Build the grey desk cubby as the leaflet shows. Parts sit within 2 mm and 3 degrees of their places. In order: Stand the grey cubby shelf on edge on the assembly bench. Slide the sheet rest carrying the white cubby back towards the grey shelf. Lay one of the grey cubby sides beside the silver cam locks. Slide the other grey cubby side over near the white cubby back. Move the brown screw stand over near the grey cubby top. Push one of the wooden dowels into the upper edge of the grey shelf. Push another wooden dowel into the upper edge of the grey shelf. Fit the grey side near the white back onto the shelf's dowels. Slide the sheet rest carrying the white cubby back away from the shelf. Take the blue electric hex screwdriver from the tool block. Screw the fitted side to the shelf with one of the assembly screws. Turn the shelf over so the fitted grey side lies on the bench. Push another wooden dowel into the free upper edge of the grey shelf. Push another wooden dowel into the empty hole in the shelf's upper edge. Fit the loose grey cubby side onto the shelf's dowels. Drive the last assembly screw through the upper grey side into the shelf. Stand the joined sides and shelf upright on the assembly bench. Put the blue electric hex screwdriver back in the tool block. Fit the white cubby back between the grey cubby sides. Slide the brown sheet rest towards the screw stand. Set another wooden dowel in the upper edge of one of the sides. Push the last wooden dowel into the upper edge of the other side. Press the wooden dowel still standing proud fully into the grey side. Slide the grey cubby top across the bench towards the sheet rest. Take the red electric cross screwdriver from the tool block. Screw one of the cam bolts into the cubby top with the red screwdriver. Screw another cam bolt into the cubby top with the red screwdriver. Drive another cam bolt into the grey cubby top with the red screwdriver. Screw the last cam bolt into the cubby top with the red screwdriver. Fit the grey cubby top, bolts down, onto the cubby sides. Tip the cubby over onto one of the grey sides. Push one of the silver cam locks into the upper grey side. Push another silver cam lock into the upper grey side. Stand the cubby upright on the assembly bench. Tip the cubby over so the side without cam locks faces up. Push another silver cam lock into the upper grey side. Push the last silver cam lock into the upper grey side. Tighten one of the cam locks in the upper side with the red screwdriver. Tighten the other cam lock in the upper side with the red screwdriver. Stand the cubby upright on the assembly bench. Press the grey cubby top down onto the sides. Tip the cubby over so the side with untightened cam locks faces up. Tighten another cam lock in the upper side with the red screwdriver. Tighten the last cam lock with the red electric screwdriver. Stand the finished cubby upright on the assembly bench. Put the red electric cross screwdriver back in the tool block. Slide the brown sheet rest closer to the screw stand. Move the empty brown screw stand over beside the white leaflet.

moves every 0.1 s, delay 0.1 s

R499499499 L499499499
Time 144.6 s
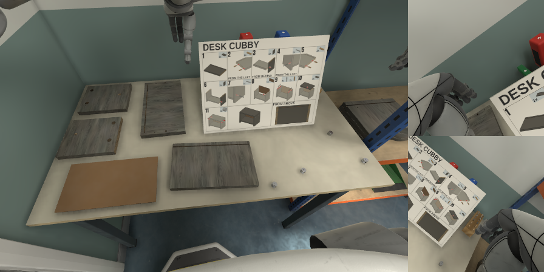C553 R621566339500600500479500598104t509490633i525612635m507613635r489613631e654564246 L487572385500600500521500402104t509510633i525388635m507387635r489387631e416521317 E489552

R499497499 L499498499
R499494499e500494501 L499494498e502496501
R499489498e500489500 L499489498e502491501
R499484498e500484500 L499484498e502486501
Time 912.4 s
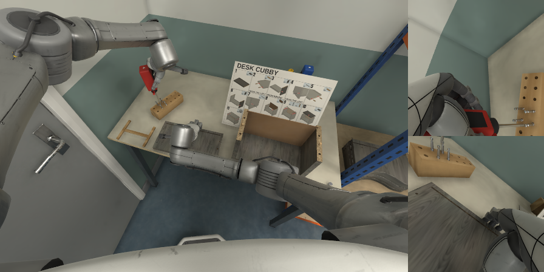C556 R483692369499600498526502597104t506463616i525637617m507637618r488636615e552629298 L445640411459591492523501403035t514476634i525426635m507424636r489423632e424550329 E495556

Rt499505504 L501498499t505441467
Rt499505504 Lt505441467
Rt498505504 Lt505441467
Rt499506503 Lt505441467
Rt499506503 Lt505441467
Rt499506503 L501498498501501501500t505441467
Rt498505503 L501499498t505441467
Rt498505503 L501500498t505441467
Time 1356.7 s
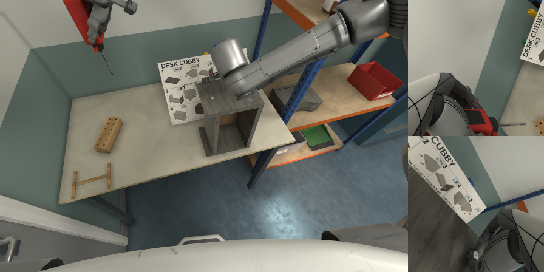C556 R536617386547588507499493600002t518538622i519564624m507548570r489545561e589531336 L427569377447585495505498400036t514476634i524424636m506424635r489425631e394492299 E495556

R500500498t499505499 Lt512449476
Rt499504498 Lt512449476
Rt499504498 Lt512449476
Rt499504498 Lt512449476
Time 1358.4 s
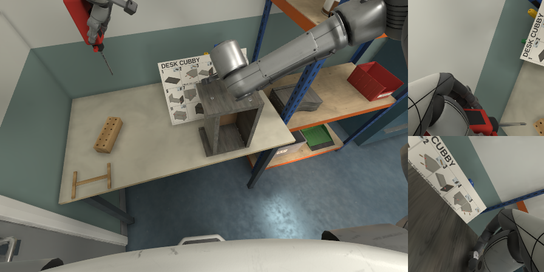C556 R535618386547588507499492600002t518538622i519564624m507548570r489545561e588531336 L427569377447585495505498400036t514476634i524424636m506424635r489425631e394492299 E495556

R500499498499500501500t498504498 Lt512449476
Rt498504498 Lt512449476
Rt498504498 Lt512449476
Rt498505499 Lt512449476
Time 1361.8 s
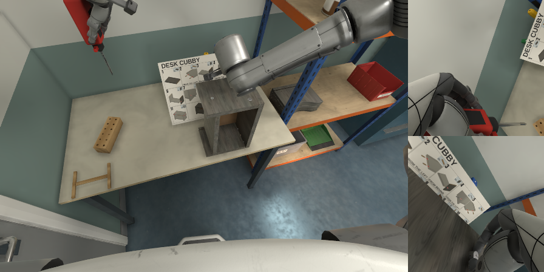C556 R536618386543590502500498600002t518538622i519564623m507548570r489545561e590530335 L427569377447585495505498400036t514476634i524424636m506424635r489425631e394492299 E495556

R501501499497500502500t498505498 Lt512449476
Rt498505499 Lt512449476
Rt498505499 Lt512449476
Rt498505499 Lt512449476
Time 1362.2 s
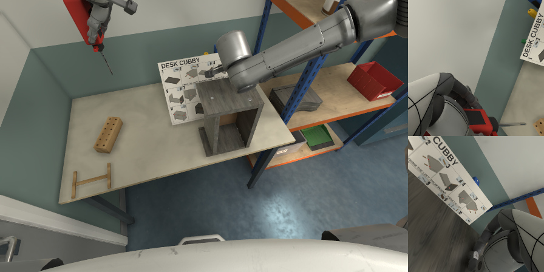C556 R536618387541591500500501600002t518538622i519563623m507548570r489545561e591530335 L427569377447585495505498400036t514476634i524424636m506424635r489425631e394492299 E495556

Rt498505499 Lt512449476
R500499499t498505498 Lt512449476
Rt498505498 Lt512449476
Rt498505498 Lt512449476
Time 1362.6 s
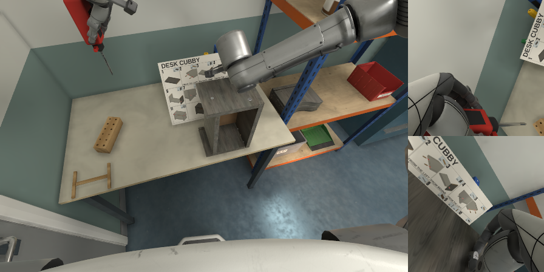C556 R536618387541591499500501600002t518538622i519563623m507548570r489545561e591530335 L427569377447585495505498400036t514476634i524424636m506424635r489425631e394492299 E495556

Rt498505499 Lt512449476
Rt498505499 Lt512449476
Rt498505499 Lt512449476
Rt498505498 Lt512449476
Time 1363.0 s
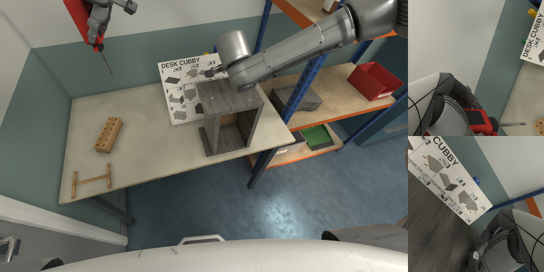C556 R536618386541591499500501600002t517537622i519563623m507548570r489545561e591530335 L427569377447585495505498400036t514476634i524424636m506424635r489425631e394492299 E495556

Rt498505498 Lt512449476
Rt498505498 Lt512449476
Rt499503499i500498499 Lt512449476
Rt500501500i500499500 Lt512449476
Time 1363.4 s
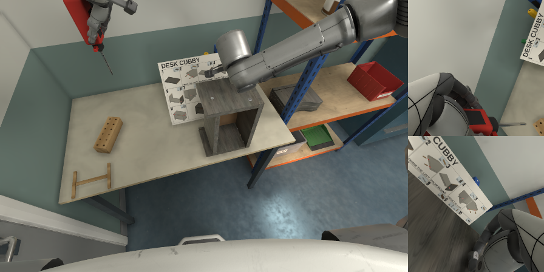C556 R536618386541591499500501600002t518537622i519563623m507548570r489545561e591530335 L427569377447585495505498400036t514476634i524424636m506424635r489425631e394492299 E495556

Rt500499500i500501500 Lt512449476
Lt512449476
Rt500499500i500502500 Lt512449476
Rt500499500 Lt512449476
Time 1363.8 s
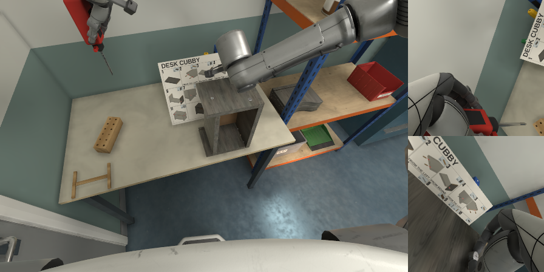C556 R536618386541591499500501600004t517536622i519564623m507548570r489545561e591530335 L427569377447585495505498400036t514476634i524424636m506424635r489425631e394492299 E495556

Rt500497500i500504500 Lt512449476
Lt512449476
Lt512449476
Ri499502501 Lt512449476
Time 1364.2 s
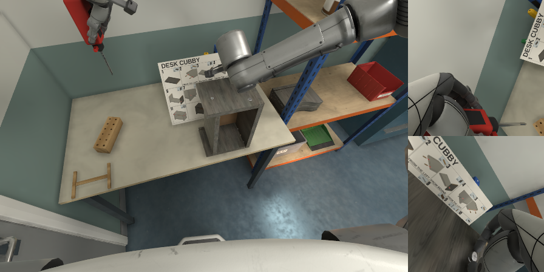C556 R536618386541591499500501600009t517533622i519568623m507548570r489545561e591530335 L427569377447585495505498400036t514476634i524424636m506424635r489425631e394492299 E495556

Lt512449476
Lt512449476
Lt512449476
Lt512449476
Lt512449476
Lt512449476
Lt512449476
Ri501500500 Lt512449476
Lt512449475
Rt500498500i500502500m500499503r500499503 Lt512449475
R501499498i499503501m500499506r500499506 Lt512449476
R501498498i499504501m500500507 Lt512449476
R501495498i499503501m500500506r501499506 Lt512449476
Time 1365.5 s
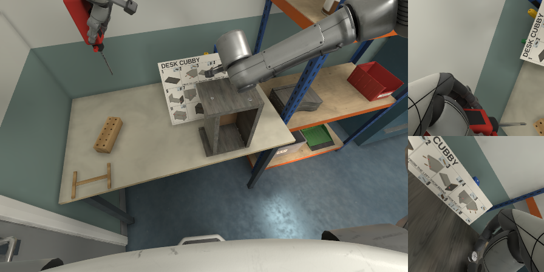C556 R536618386541591499500501600011t517531622i518570623m507547574r489544566e591530335 L427569377447585495505498400036t514476634i524424636m506424635r489425631e394492299 E495556

R501494498500500503500m500500504 Lt512449475
R502493498501500510500i500499500m500500503r500499503 Lt512449475
R503493498501500516500 Lt512449476
R503495498501500520500r500500501 Lt512449476
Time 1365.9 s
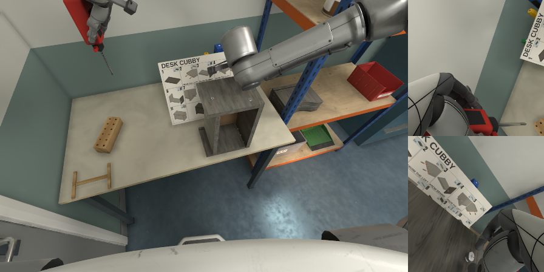C556 R536616386533594500500500600012t516531622i518572624m507547579r489543570e595529333 L427569377447585495505498400036t514476634i524424636m506424635r489425631e395492298 E495556

R503497498500500521500 Lt512449476
R504499499500500521500e531508483 Lt512449475
R502499499500500517500 Lt512449475
R501499499501500510500 Lt512449475
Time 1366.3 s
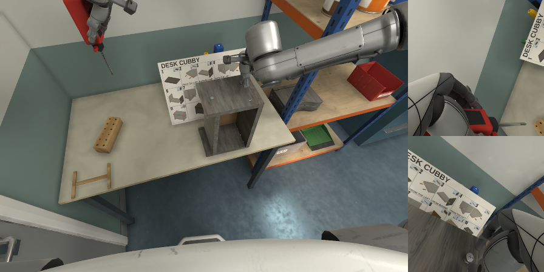C556 R536615386506600500500500600012t516531622i518571624m507547580r489543571e608531326 L427568377447585495505498400036t514476634i524424636m506424635r489425631e394492299 E495556

Lt512449476
R499499499 Lt512449476
Lt512449475
Lt512449475
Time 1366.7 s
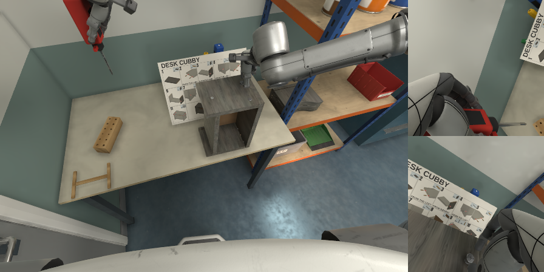C556 R536615386500600500500500600012t516531622i518571624m507547580r489543571e612533324 L427568377447585495505498400036t514476634i524424636m506424635r489425631e394492299 E495556

Rt500501500i500498500 Lt512449475
R500498498t501505500i501495500 Lt512449476
R499498499499500500500i501494500 Lt512449476
R499498499t501505500i501494500 Lt512449475
Rt501505500i500494500 Lt512449475
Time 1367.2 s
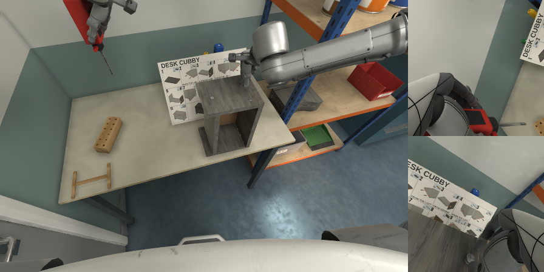C556 R535615386500600500500500600006t517534622i519567624m507547580r489543571e612533324 L427568377447585495505498400036t514476634i524424636m506424635r489425631e394492299 E495556

Rt501505500i500494500 Lt512449475
Rt501505500i501494500 Lt512449475
R500501498t501505500i501494499 Lt512449475
R500502498t501505500i501495499 Lt512449475
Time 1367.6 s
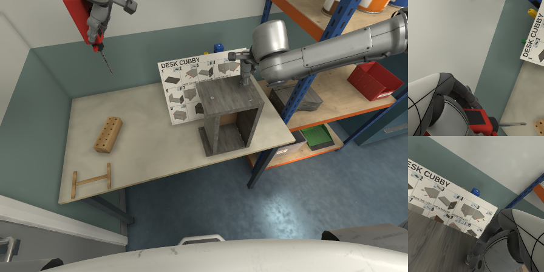C556 R535615386500600500500500600000t518540622i519560624m507547580r489543571e612532324 L427568377447585495505498400036t514476634i524424636m506424635r489425631e394492299 E495556

R500503499t500502500i500499500 Lt512449475
R500504499t500503499i500496499m500500499r500500499 Lt512449475
R500504498i500496498m500500497r500500497 Lt512449475
R500505498t500503499m500500496 Lt512449475
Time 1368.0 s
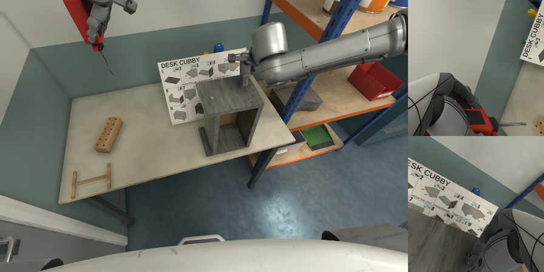C556 R535616386500600500500500600000t518543623i520557624m507547580r489543571e612533325 L427568377447585495505498400036t514476634i524424636m506424635r489425631e394492299 E495556

R500504498r500500497 Lt512449475
R500504499m500500497r500501498 Lt512449475
R500503499r500501498 Lt512449475
R500503498t500504499i500497499 Lt512449475
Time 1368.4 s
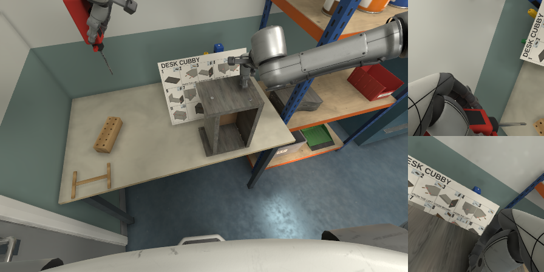C556 R535618386500600500500500600000t518543622i520555623m507547576r489544567e612535325 L427568377447585495505498400036t514476634i524424636m506424635r489425631e394492299 E495556

Rt501505498i501496498m500500498r500501497 Lt512449475
R500504498m500500497 Lt512449475
Rm500500497r500501497 Lt512449475
R500503498t500505499m500500497 Lt512449475
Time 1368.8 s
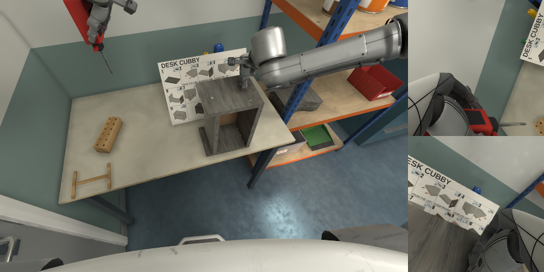C556 R535618387500600500500500600000t519544622i520555622m507548572r489545564e612535325 L427568377447585495505498400036t514476634i524424636m506424635r489425631e394492299 E495556

Rt500505499 Lt512449475
Rt500505499r500500499 Lt512449475
Rt500505499 Lt512449475
Rt500505499 Lt512449475
R500502498m500501500 Lt512449475
R503492498t500501500i499500500m500500502r500500502 Lt512449475
R507480498t499493500i499508501m500498504r500499505 Lt512449475
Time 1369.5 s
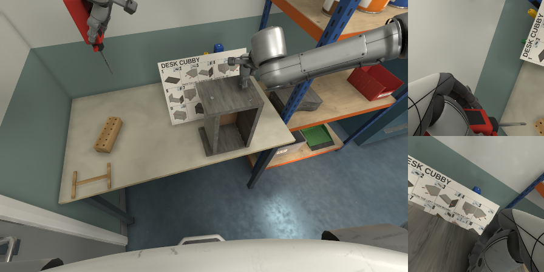C556 R535618387500600500500500600000t519544622i520556623m507548570r489546562e612535325 L427568377447585495505498400036t514476634i524424636m506424635r489425631e394492299 E495556

R510472499t498488500i498514501m499500506r500497508 Lt512449475
R511473498t498488500m499500504r500498507 Lt512449475
R508482498i499508500m500500503e504489495 Lt512449475
Rm500500502e500493499 Lt512449475
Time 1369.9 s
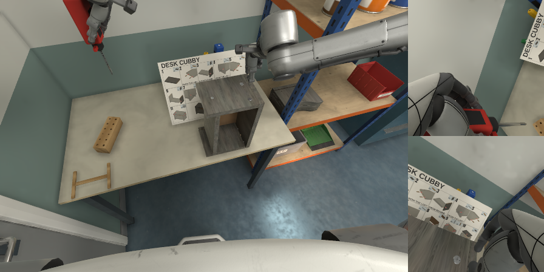C556 R539608386500600500500500600009t517533622i518569624m507547576r489543570e615530321 L427568377447585495505498400036t514476634i524424636m506424635r489425631e394492299 E495556

Rm500500502 Lt512449475
Rm500500504 Lt512449475
R500499499m500500502 Lt512449475
Rm500500502 Lt512449475
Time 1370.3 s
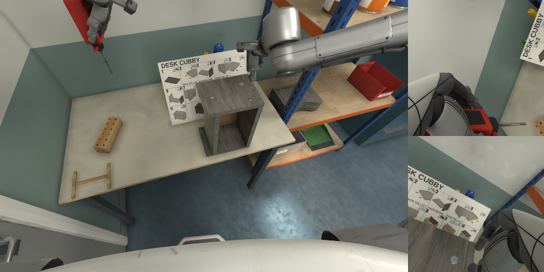C556 R540608386500600499500501600012t516531622i518571623m507547579r489543571e616528321 L427568377447585495505498400036t514476634i524424636m506424635r489425631e394492299 E495556

Rt500499501i500501502 Lt512449475
Rt498494506i500509508m499502508r500499504 Lt512449475
Rt496480512i501523512m498512534r499499522 Lt512449475
Rt494467510i505534509m498542551r498525552 Lt512449475
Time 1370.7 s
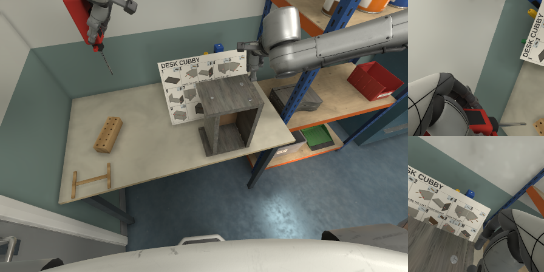C556 R540608386500600500500500600019t515527626i518577629m506547585r489542574e616528321 L427568377447585496505498400036t514476634i524424636m506424635r489425631e394492299 E495556

Rt494467504i503529503m499556543r498554555 Lt512449475
Ri506514500m502551521r500566535 Lt512449475
Ri504506499m502529504r501541510 Lt512449475
Rm501513500r501521499 Lt512449475
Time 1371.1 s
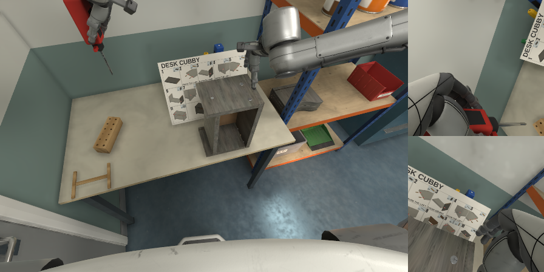C556 R540608386500600499500501600099t509492633i523610636m506605636r488599633e616528321 L427568377447585495505498400036t514476634i524424636m506424635r489425631e394492299 E495556

Rr501510498 Lt512449475
R502496497502499501500t501506501i500497500m500495500r500500499 L507499499t512449475
R508490493506496504500t501509501i500493500m500490500r500493499 L522500500502501501500t512449475
R514484488510493507500t502511501i500491500m500488500r500489500 L538501501503502502500t512449475
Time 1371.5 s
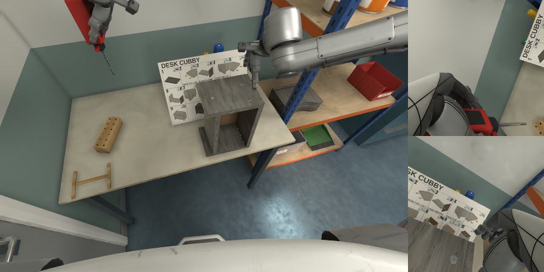C556 R540607386499600501498499600099t509494634i525609636m506609635r489609632e617528320 L429569377447585496505498400036t514476634i524424636m506424635r489425631e395492299 E495556

R519480484513492509500t502511500i500491500m500489500r500489500 L551501500504502502500t512449475
R521478483515491510500t502510500i500490500m500489500r500489500 L557502501504502502500t512449475
R520478483515491510500t502510500i500489500m500489500r500489500 L557503501504502502500t512449475
R517481482516491509500t502510500i500489500m500489500r500489500 L555503502504504502500t512449475
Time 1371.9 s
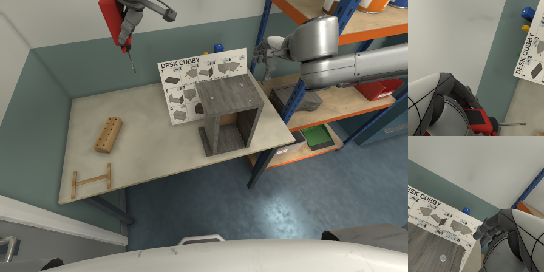C556 R547599381486597519488479597072t512507634i525597635m506594635r489594631e630530307 L448570379444583501502503400035t514476634i524424636m506424635r489425631e408491307 E495556

R513486480517491508500t502510500i500489500m500489500r500490500 L554502501504505502500t512449475
R509494476517493507500t501508500i500495500m500495500r500495500 L553501499504507501500t512449475e543502512
R505502473518495507500t500502500i500495500m500496500r500496500 L553499498504510499500t512449475e538501508
R502510471519496506500t500498500i500499500m501500500 L554497496504513498500t512449475
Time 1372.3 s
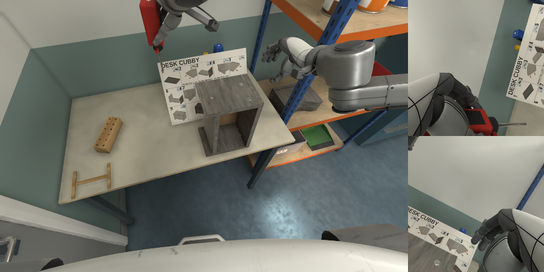C556 R552594374473588539482455587049t513519634i525586635m506583635r489584631e642535290 L471571380443582511494509401035t514476634i524424636m506424635r489425631e426492313 E495556

R499516469519497505500t500502500i500497500m500498500e508528486 L553496495503516498500t512449475
R496519468520498504500t500501500i500499500m500499500 L553495495503517498500t512449475
R494520469520498504500 L552495496503517498500t512449475
R494521470520499504500t500505500i500496500m500498500 L553495496504518498500t512449475
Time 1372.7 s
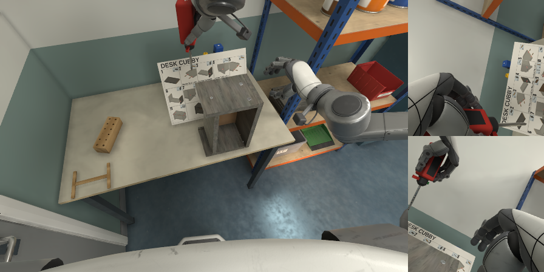C556 R551599363467572561482431571047t513519634i525583635m506582635r489582631e646546283 L494570380449582526473513405035t514476634i524424636m506424635r489425631e438491315 E495556

R494520470520499504500t500501500i500498500m501500500 L552496495504518498500t512449475
R492520471520499504500i500499500m500501500 L553496494503518498500t512449475
R488521475519500504500m500501500 L552498492501517498500t512449475
R483521480519502504500 L550502488499516499500t512449475
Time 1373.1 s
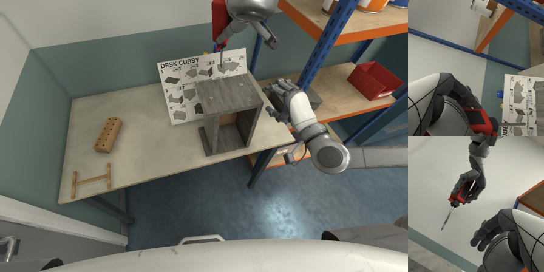C556 R549607352463550578486414548045t514520634i525581635m507582635r489582631e646562282 L517569379459581541450518415035t514476634i524424636m506424635r489425631e447493316 E495556

R478521484519504504500e476559512 L546509482495514502500t512449475
R474520487519506504500e470560514 L539514478492511505500t512449475
R472519490518507504500 L529516477491508506500t512449475
R472518492517506503500 L520515478491505505500t512449475
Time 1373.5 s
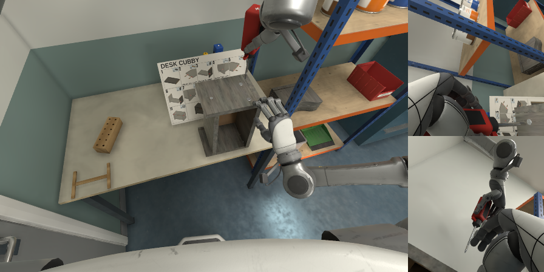C556 R540615347466524591494403524045t514520634i525581636m507582635r489582631e637586286 L535574372462583541436508424035t514476634i524424636m506424635r489425631e458497317 E495556

R475515493515505503500 L513512481492503504500t512449475r501509497
R479512494513505502500 L507508486495502503500t512449475
R484510495509504502500 L503503493t512449475
R489506497506502501500 L500499497t512449475r500508498
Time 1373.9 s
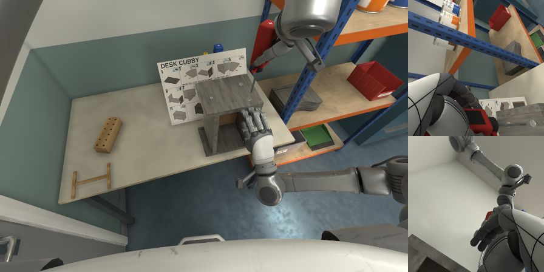C556 R532620345473503596499400503045t514520634i525581636m507582635r489582631e624605288 L541579366459584535432498427035t514476634i524424636m506424635r490425631e465501317 E495556

R495502498 L499498499500500500500t512449475
Lt512449475
L499498498t512449475
R499499499 Lt512449475
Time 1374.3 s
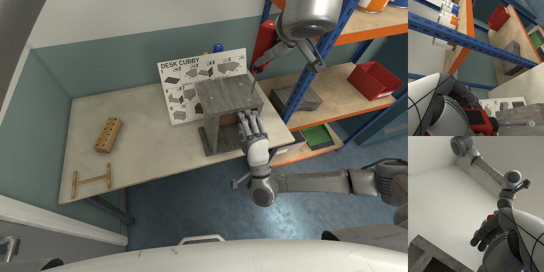C556 R530621344474499596500400499045t514520634i525581636m507582635r489582631e620609288 L541580366459584535432497427035t514476634i524424636m506424635r490425631e465501317 E495556

Lt512449475
Lt512449475
R497499499 L497498499t512449475
L496498499t512449475
L497498498t513449475
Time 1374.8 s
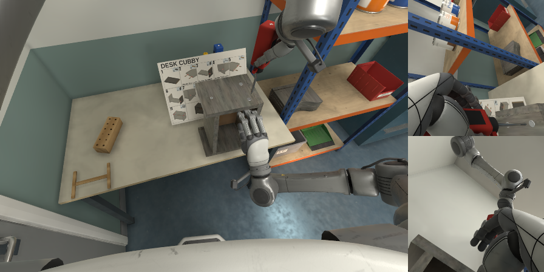C556 R530621344474500596500400500045t514520634i525581636m507582635r489582631e620609288 L541579366459584535432497427035t514476634i525424636m506424635r490425631e465501318 E495556

Lt513449475
Lt513449475
R499498499 Lt513449475
R496498508 Lt513449475
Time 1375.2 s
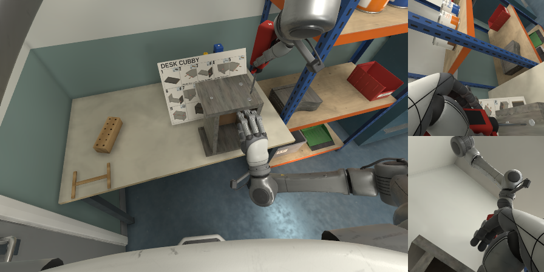C556 R530621344474500596500400500045t514520634i525581636m507582635r489582631e620609289 L541579366459584535432497427035t514476634i525424636m506424635r490425631e464501318 E495556

R493498522500501500500 Lt513449475
R491498532e488497518 Lt513449475
R490498535 Lt513449475
R490498532 Lt513449475
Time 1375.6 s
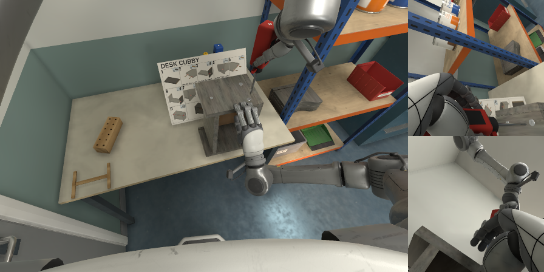C556 R527621354474499597500400500045t514520634i525581636m507582635r489582631e617609292 L541579366459584535432497427035t514476634i525424636m506424635r490425631e464501318 E495556

R492498526 Lt513449475
R494498519 Lt513449475
R496498514 Lt513449475
R496499508 Lt513449475
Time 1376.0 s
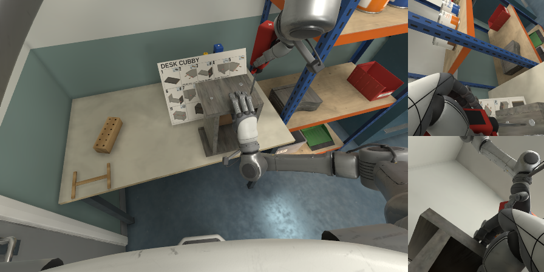C556 R524620365474499597500400500045t514520634i525581636m507582635r489582631e612609298 L541580366459584535432497427035t514476634i525424636m506424635r490425631e465501317 E495556

Lt513449475
Lt513449475
Lt513449475
Lt513449475
Lt513449475r499509498
Lt513449475
